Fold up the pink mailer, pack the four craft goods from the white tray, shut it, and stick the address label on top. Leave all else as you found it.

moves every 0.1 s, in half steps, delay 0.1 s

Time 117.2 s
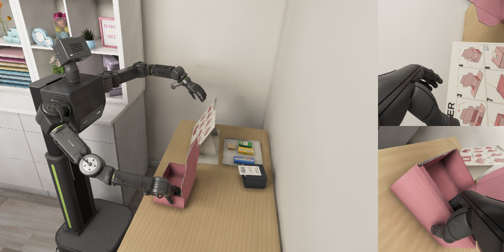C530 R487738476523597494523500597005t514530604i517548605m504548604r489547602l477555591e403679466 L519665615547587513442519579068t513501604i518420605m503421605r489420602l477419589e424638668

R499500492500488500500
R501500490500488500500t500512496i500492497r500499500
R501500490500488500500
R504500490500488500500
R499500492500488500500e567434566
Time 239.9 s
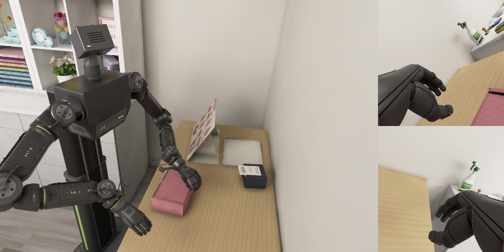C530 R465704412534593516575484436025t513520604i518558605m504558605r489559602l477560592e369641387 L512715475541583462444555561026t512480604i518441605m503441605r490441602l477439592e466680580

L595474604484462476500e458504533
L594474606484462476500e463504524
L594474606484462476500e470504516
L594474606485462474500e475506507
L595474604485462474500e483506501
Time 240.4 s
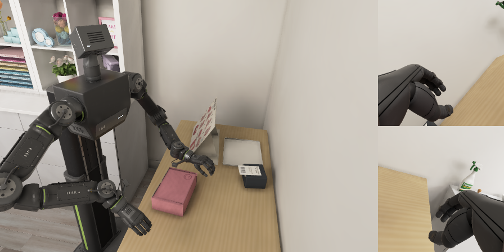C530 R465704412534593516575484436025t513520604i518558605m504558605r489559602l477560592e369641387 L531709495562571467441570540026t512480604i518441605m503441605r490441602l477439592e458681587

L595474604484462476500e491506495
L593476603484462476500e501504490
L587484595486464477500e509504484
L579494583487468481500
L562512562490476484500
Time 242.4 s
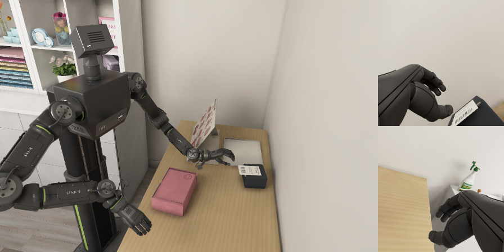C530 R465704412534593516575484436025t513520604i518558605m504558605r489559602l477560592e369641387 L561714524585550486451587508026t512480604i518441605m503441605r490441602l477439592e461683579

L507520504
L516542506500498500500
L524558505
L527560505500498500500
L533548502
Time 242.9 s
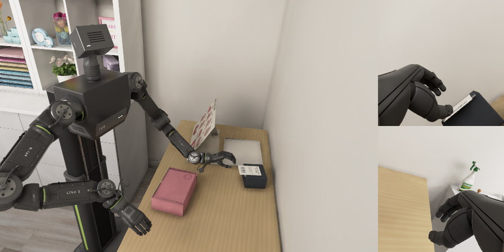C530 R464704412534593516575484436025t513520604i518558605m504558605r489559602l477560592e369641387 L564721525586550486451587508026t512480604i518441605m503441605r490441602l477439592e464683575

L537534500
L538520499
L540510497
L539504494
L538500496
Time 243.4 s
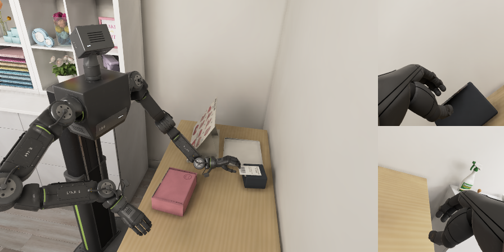C530 R465704412534593516575484436025t513520604i518558605m504558605r489559602l477560592e369641387 L572727524586550486451587508026t512480604i518441605m503441605r490441602l477439592e471682566

L527498497
hold
L506498502
L502498501t500496500i500502500m500503500r500503500l500503500
Lt500494500i500504500m500505500r500505500l500505500
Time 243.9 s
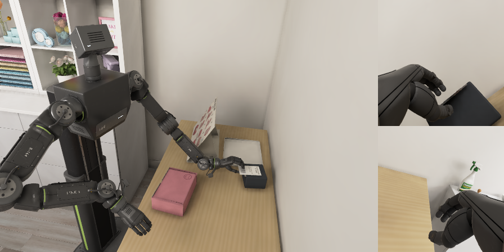C530 R465704412534593516575484436025t513520604i518558605m504558605r489559602l477560592e369641387 L576727524586550487451587508026t512480604i518441605m503441605r490441602l477439592e476679560

Lm500505500
Lt500495500i500504500m500505500r500505500l500505500
Lt500496500i500504500m500505500r500505500l500505500
Lt500496500i500504500m500505500r500505500l500505500
Lt500496500i500504500m500505500r500505500l500506500
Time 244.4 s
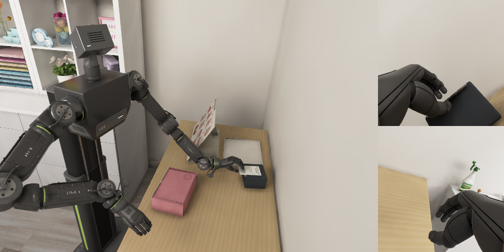C530 R465704412534593516575484436025t513520604i518558605m504558605r489559602l477560592e369641387 L576727524586550487451587508012t512472605i518447605m503449605r490449602l477447592e476679560

Lt500495500i500504500m500505500r500505500l500505500
Lt500495500i500504500m500505500r500505500l500506500
Lt500495500i500505500m500505500r500505500l500505500
Lt500495500i500505500m500503500r500504500
Lt500500499i500505500m500501499
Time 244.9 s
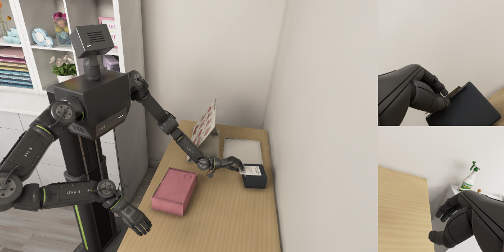C530 R464704412534593516575484436025t513520604i518558605m504558605r489559602l477560592e369641387 L576727524586550487451587508001t512467605i518453605m503455606r490456602l477455592e476679560

Lt500496499i500503500m500503499r500501500l500503500
Lt501491497i500503499m500504498r500502499l500504500
Lt502484495i499505498m500505498r500502499
Lt502482493i499506496m501506497r500503499
Li499507496
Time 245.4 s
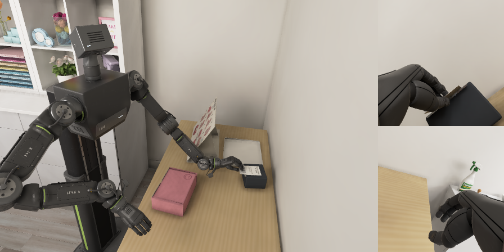C530 R464704412534593516575484436025t513520604i518558605m504558605r489559602l477560592e369641387 L576727524586550487451587508000t512465605i517455606m503455606r489456603l477459592e476679560

L499498502t502485494m501507497r501504498
L502488501r501505498
L502474501
L502458501
L502444501
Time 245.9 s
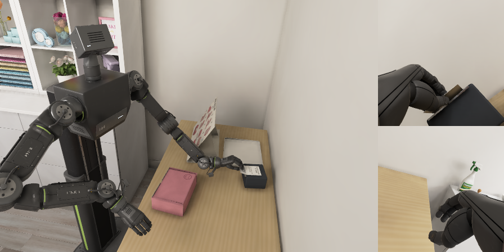C530 R465704412534593516575484436025t513520604i518558605m504558605r489559602l477560592e369641387 L577725524585550487450586508000t513464604i517455604m504456606r489458602l477459592e476679561

L497430500
L495416503
L490406502
L490402502
L490400502
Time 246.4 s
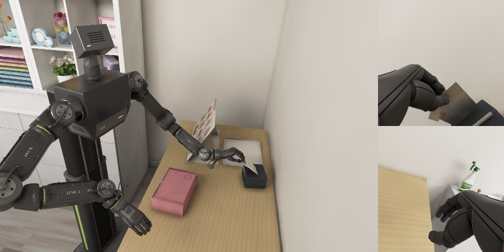C530 R464704412534593516575484436025t513520604i518558605m504558605r489559602l477560592e369641387 L576710524585551487450586508000t513463604i517455605m504456606r490461601l477459592e472680571

L490404502
L492428501
L493456502t500487495
hold
hold
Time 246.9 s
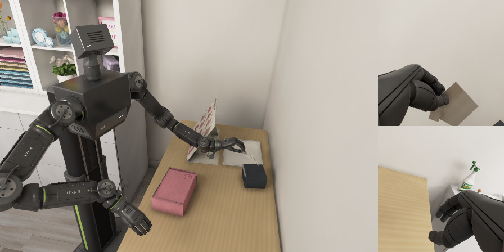C530 R464704412534593516575484436025t513520604i518558605m504558605r489559602l477560592e369641387 L575696524585550487450586508000t513463604i517455605m504456606r490461601l477459592e468680578

hold
hold
R509500524496484505500t500503500i500497500m500497500r500497500l500498500 L456498483498504499500
R517502547491470508500t500505500i500495500m500495500r500495500l500496500 L414498468498506499500
R527502566488458511500t500505500m500495500r500495500l500496500 L378498454500510500500
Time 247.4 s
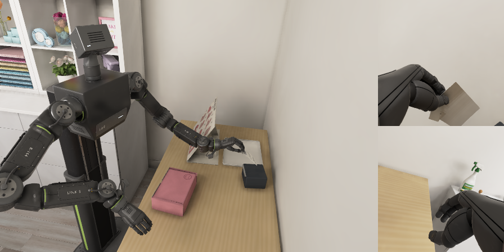C530 R465704414532593517578484439023t513521604i518557605m504557605r489558602l477559592e369641387 L572696523585550486451587508000t513463604i517454605m504456606r490461601l477459592e467680578

R529502573487452512500t500504500i500495500m500495500r500495500l500495500 L365498451500512500500
R531502574485450514500t500504500i500495500m500495500r500495500l500495500 L359498449500512500500
R532504576485448514500t500504500i500495500m500495500r500495500l500494500 L358500447500514500500
R534504577485448514500t500504500i500495500m500494500r500495500l500494500 L358500447498512499500
R534504577485450514500t500504500i500495500m500494500r500495500l500494500 L358498447498514499500
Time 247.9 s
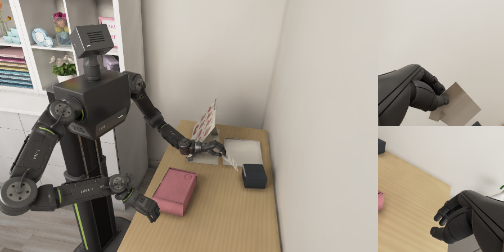C530 R471705428519597516594487469009t513528604i518549605m504549606r489550602l477552592e379645387 L546696512584550480451586512000t513463604i517454605m504456606r490461601l477459592e453684584

R531502577485450514500t500504500i500494500m500494500r500495500l500494500e583504506 L358498447498514499500
R531502577485450514500t500504500i500494500r500494500l500495500e587498507 L358496447500514500500
R531502577485450514500t499504500 L359498446500512500500
R531504577485450514500t499504500 L359498446500512500500
R531504577485448514500t500502499m500499499 L359498446498514499500
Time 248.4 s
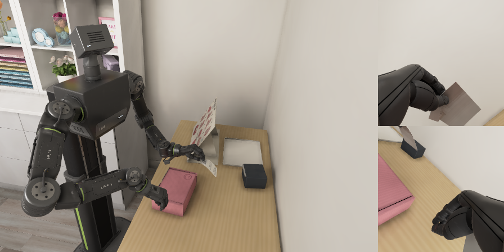C530 R477706442505599510600495503000t513533605i518543606m504542606r489543602l477544592e394646389 L518695502582550472452586516000t513463604i517454605m504456606r490461601l477459592e439686586

R531504577487448515500t501509497i499494498m500497499 L358498447498514499500
R531504577485450514500t502520491i498488495m500494497 L359498449498514499500
R532502579485450514500t503522490i498487494m500494497 L366504450500512500500
R532502579485450514500t502512495i500492497m500497498 L394522460500510500500
R529502576487452512500t501501500i501497499m500500499 L427542474
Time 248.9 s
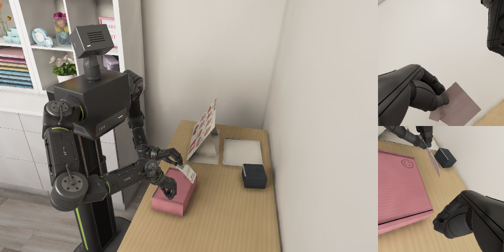C530 R483707457493600500593507537000t512538603i519541605m503541605r489542602l477544592e413645394 L492696491580550466454587520000t513463604i517454605m504456606r490461601l477459592e426687584

R521502555491464511500t501499500i498500500m500501500e570480535 L461540484
Ri499499499m500499500 L481526494
Rt501503499i500498499 L491510498500502500500
R499498504
Lt500488495m500507496
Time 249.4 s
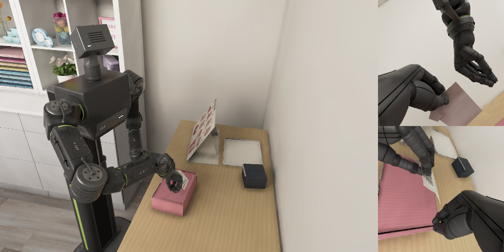C530 R487708465488599493584514553000t512535604i518542605m503541605r489542602l477544592e426642400 L485701489579550464455587521000t513463604i517454605m504456606r490461601l477459592e423687582

hold
hold
hold
R499502502 L499500502
hold
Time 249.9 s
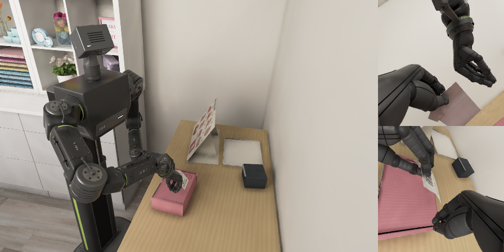C530 R487708465488599493584514553000t512536604i519542605m503541605r489542602l477544592e426642400 L485701489579550464455587521000t513464604i517455605m504456606r490461601l477459592e423687583

hold
hold
hold
R509514532 L499518502
R520528562 L497536503
R527538587 L493548505
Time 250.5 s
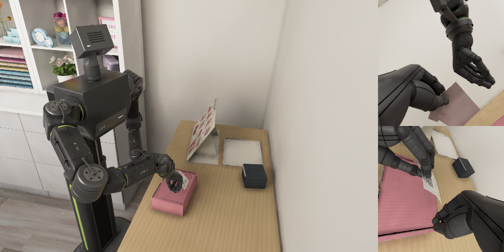C530 R487709467488599493584514553000t512536604i519542605m503541605r489542602l477544592e427643401 L485703489579550464455587521000t513464604i517455605m504456606r490461601l477459592e424687583

R528542596 L488552508
R526544589 L481552510
R519544575 L474552509
R515542556i499496499m500497499r500498500l500499500 L469552508t499487494m500505497
R508542539t502514495i498491497m501497498r501500500 L469554508
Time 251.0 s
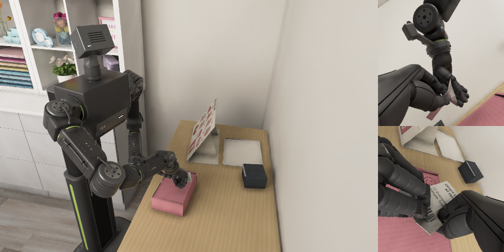C530 R493718483487599492584515553000t512536604i519543606m503541605r489542602l477544592e436651414 L482712490579550464455587521000t514465604i517454605m503457605r490461601l477459592e424688582

R504542520t504525487i497485493m501494496l500500499 L471554506t497487495i500509497m500504499
R503540508t504527485i498484492m501494496r500501500 L469552508t496489495i501509497
R500530503t504523488i498486493e501508511 L479536506t501489496i500507498m501503499r500499501
Rt505522488i497486493 Lt501488495i500506498m501504498
Rt506524485i498485492m501492495 L494510500t501486495m501506497
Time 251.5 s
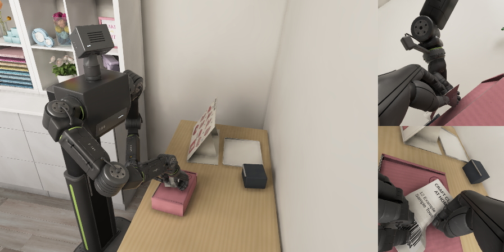C530 R494725487488599493584514553000t511540602i518540604m504541605r489542602l477544591e437656420 L477722492579549464455587521000t514464604i517453605m503455606r490460602l477459592e424688580

Lt500486494i500508497m500508496r500501499
R497504500500498500500m500492496 Lm500507497r500502499
Lm500504498r500501500
Rt503521487i498488494m497494497 Lt498489495m501503499
R495500496t502513493i499493497m497497499
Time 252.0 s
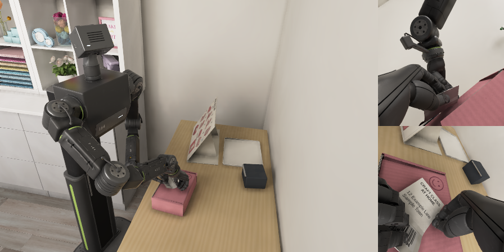C530 R494725487488599493583514554000t512540602i518539604m506541604r489542602l477544591e438655420 L477723491579550464455587521000t515463604i518453606m503458605r490461601l477459592e424688580

R492478482t500504497i500498499m497499500
R486452464t500496500i501502501m499501501 L500496500t498488495r500501500
R479432439m500501501 L498482499
R472424417 L497466500m500504497
R465424400m500501501 L500454500496504502500
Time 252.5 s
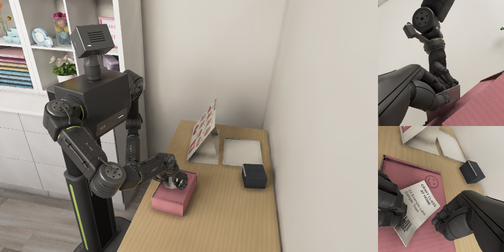C530 R492719481489599493583514554000t511538601i519541605m503542605r489542602l477544591e436652415 L477721491579550464454587521000t515463604i518453605m504457605r490462602l477459592e424688580

R465428398 L504452501492510506500t498487495m500505497
R472448423e458452439 L510456501485520511500
L516460500481526515500
L520462501479532518500
L521462503476534519500
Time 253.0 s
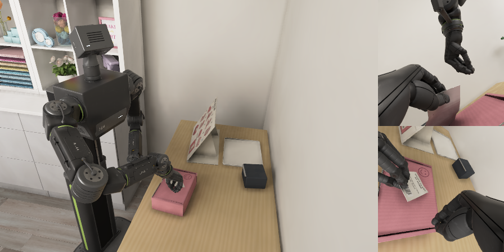C530 R487708466489599493583513554000t511537602i519541605m502542606r489542602l477544591e427643401 L478713491571552452451585519000t515462604i518453605m503457605r490462602l477459592e426686586

L521462503474536520500
Rm500499499 L521464503474536520500
R497498500 L521464503476536521500
L521466500476536521500
L521466500476536521500
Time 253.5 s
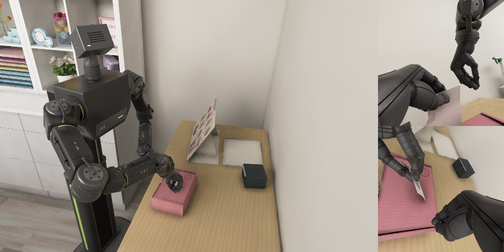C530 R487708466488599493583514554000t511537602i519541605m502542605r489542602l477544591e426642400 L482706490549550429444581518000t515462604i518453605m503457605r490462602l477459592e439680596

Rm501499500 L521468500474534520500
L514476502483526514500
hold
L502494501
L500498500499502502500
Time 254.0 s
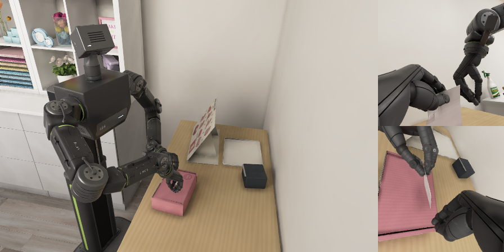C530 R487708466488599493583514554000t511537602i519541605m503542606r489542602l477544591e426642400 L485701490530545416439577519000t515462604i518453605m503457605r490462602l477459592e450674601

hold
hold
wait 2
L496498499
hold
hold
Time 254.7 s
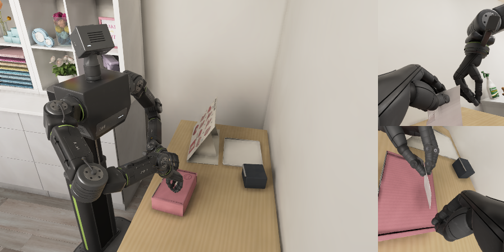C530 R487708466488599493583514554000t511537602i519541605m503542606r489542602l477544591e426642400 L485701490529545416438576519000t515462604i518453605m503457605r490462602l477459592e451674601

hold
L498498499
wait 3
L505506497506506490500
L514512493513510479500
L517522493515510476500
L510528495513508482500t497488495i499509497m501506497
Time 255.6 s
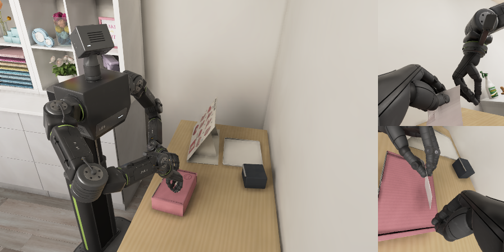C530 R487708466488599493583514554000t511537602i519541605m503542606r489542602l477544591e426642400 L486702489529546416442578522000t515462604i518453605m503457605r490462602l477459592e452674600

L497534500509506489500
L483534504
L472536508
L467540511
L467542511
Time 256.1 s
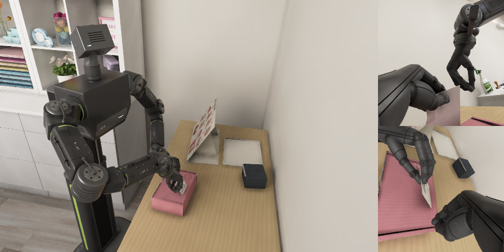C530 R487708466488599493583514554000t511537602i519541605m503542606r489542602l477544591e426642400 L486708489530548418450581529000t515463604i517453606m504457605r490462602l477459592e454674599

L468546509500500500500
L472546508
L476546506
L482544505
L486540504
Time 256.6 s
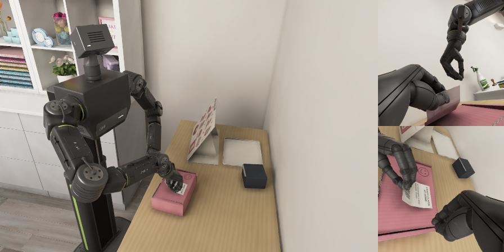C530 R487708466488599493583514554000t511537602i519541605m503542606r489542602l477544591e426642400 L480717491530548418450581529000t515463604i517453606m504457605r490462602l477459592e452676597

L493528502
Rt501500501
L497506500
hold
hold
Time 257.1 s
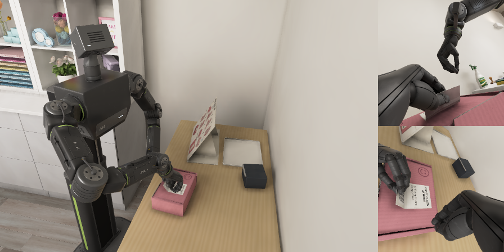C530 R487708466488599493583514554000t511537602i519541605m503542606r489542602l477544591e426642400 L479722491530548418450581529000t515463604i517453606m504457605r490462602l477459592e452678595

Rt501500500
R499502504
R508512531
R517526560
R524538582
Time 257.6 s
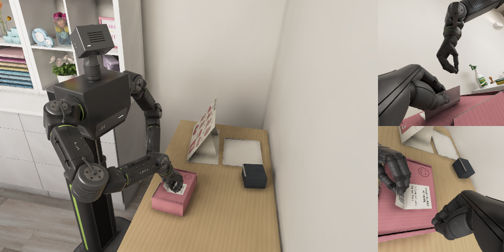C530 R487708467488599493583514554000t511537602i519541605m503542606r489542602l477544591e427643401 L479723491530548418450581529000t515463604i517453606m504457605r490462602l477459592e451678595

R526544592
R523544586
R518544574
R512544553
R508544533
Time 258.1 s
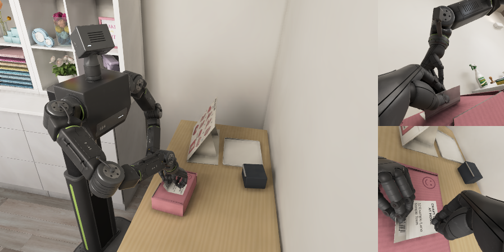C530 R492717483488599492583514554000t511537602i519541605m503542606r489542602l477544591e436650414 L479723491530548418450581529000t515463604i517453606m504457605r490462602l477459592e451678595

R503544518e508520528
R501542508
R500530503
hold
R496508499
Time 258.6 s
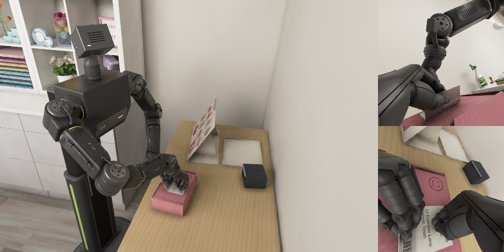C530 R494725487488599493583514554000t511537602i519541605m503541605r489542602l477544591e438655420 L479723491530548418450581529000t515463604i517453606m504457605r490462602l477459592e451678595

Lt496488494m500505497
hold
hold
Rt501500499 Lt498493498i500504499m500502499
L499496502t501500500i500499500m501500500
